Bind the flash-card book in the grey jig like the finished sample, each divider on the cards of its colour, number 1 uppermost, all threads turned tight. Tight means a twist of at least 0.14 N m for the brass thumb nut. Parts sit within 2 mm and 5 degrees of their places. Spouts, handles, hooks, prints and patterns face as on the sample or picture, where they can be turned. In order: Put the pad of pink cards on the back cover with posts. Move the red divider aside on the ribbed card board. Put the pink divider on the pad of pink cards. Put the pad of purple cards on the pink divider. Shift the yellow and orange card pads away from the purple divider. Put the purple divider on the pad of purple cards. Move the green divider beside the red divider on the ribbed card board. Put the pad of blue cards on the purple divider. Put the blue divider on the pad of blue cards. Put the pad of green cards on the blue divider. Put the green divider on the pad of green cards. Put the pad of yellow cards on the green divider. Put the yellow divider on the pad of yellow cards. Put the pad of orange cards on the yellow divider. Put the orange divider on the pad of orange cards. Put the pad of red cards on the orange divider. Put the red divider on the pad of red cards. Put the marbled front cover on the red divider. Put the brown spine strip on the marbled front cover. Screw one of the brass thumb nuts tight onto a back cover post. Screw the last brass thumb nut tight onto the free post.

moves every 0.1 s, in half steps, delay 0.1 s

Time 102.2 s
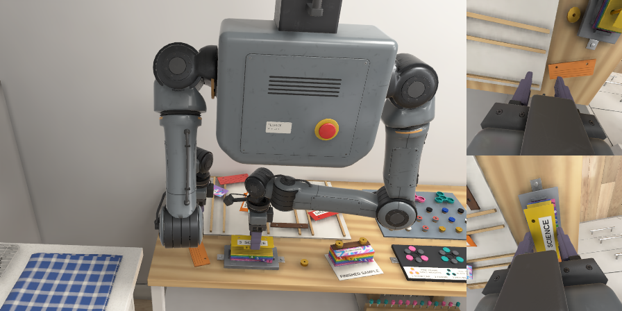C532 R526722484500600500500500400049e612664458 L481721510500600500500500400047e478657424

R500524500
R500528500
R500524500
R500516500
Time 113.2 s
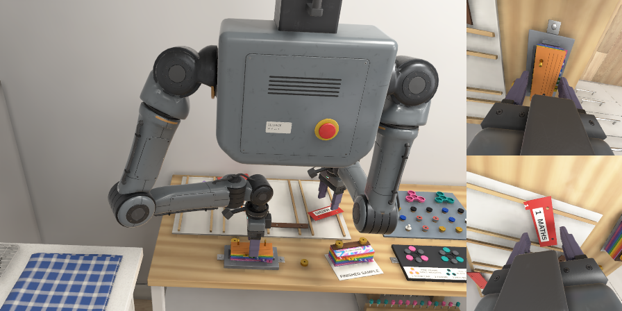C532 R595725542499600502545503411062e597665450 L525728485500600500501500400062e446659445

L501494558499470498500
L502498584499458498500
L501500601500448497500
L498498613499444496500
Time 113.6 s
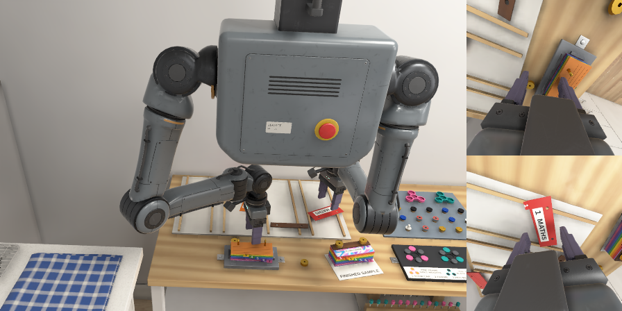C532 R595725542499600502545503411062e597665450 L526727499502600500527499404062e454661442

L500498618499440496500
L501498619499440496500
L499498620497440497500
L498500619497440497500
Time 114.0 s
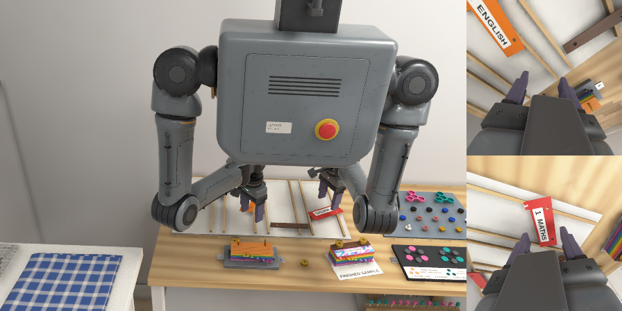C532 R595725542499600502545503411062e597665450 L526727525505600499567496426062e471664448

L500498615497442497500
L499498608497446497500
L500498591499454498500
L500500567499466498500
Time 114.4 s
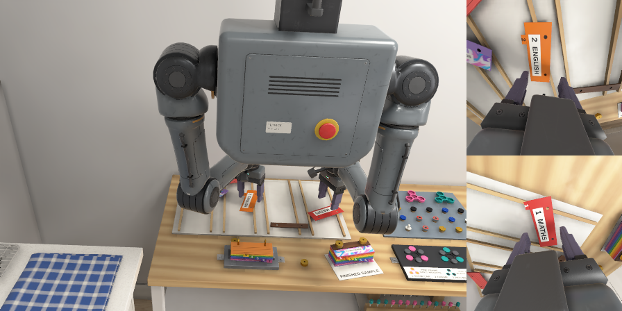C532 R595725542499600502545503411062e597665450 L526727552508600499593492464062e486664469

R499500498 L499500541499478498500
L499500520500490500500
L501500507500496500500
hold
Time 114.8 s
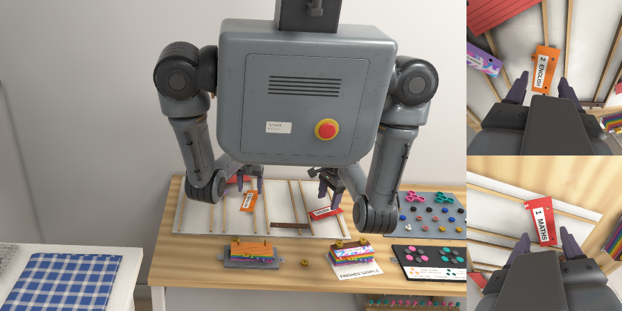C532 R595725542499600502545503411062e597665450 L526727558509600499596492474062e489663474

hold
hold
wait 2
L499504498
L497510497501500502500
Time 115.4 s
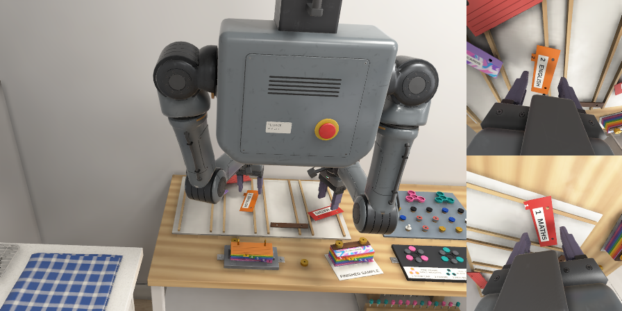C532 R595725542499600502545503411062e597665450 L526727558509600499596491474062e489663474

L499524496
L502534496503500500500
L504538499
L504536499
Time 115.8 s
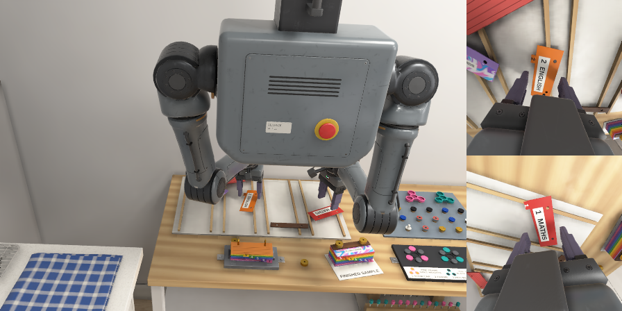C532 R595725542499600502545503411062e597665450 L526732557508600501596492474062e488663474

L503524500
L500512500
hold
hold
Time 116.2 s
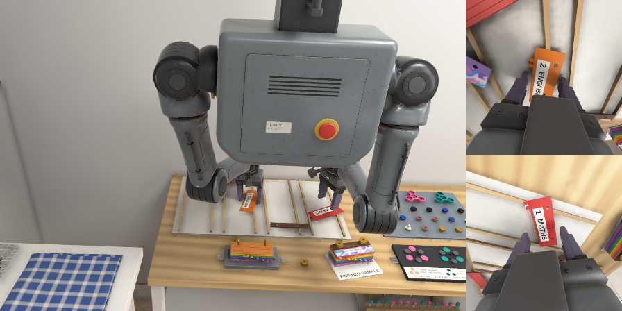C532 R595725542499600502545503411062e597665450 L526737557508600501596492474062e489663474

L500500500500500500484
hold
hold
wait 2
L500500500500500500495
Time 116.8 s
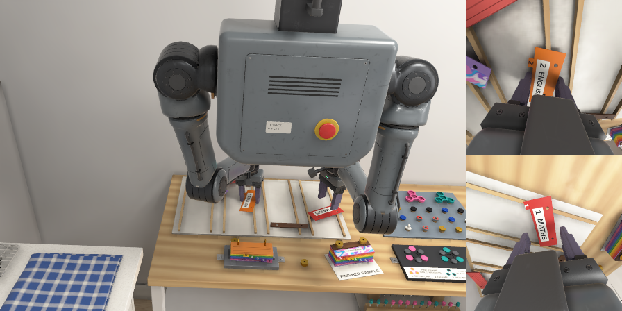C532 R595725542499600502545503411062e597665450 L526737557508600501596492474049e489663474

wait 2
L500496500500500500504
L500490500
L500474497
L499460493497494500500
L497448476496482501500
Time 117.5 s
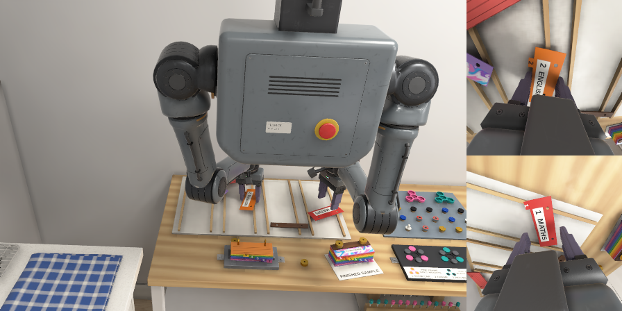C532 R595725542499600502545503411062e597665450 L526733556508600501596492475048e488663473

L497444454496468501500
L498454425494448502500
L498468403490432504500
L497484391490422504500
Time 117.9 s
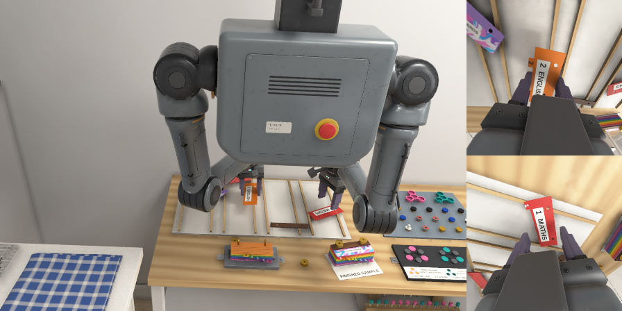C532 R595725542499600502545503411062e597665450 L525723547507600500600493499048e484664465

L495494385490416504500
L493500381488414505500
L493502381490414506500
L496502384491414508500
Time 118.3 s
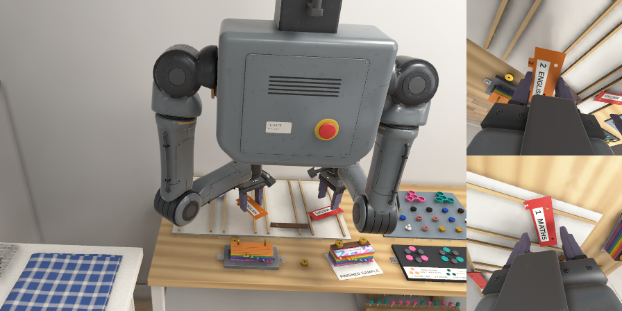C532 R595725542499600502545503411062e597665450 L524721519505600496577499564048e466664452

L496502384491414508505
L496502392491420508500
L495502403492430507500
L496504426495446507500
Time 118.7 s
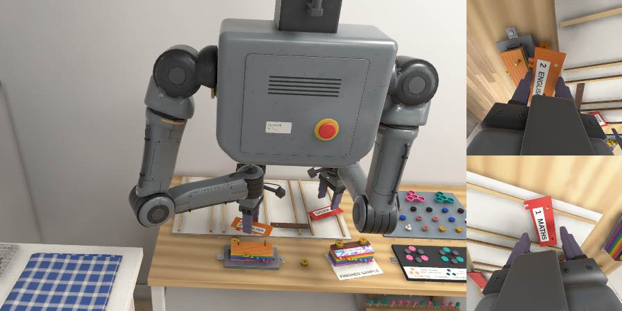C532 R595725542499600502545503411062e597665450 L523721494503600493524507597049e453662450

L499506450497462505500
L500504476497478503500
L501502492
L500502497
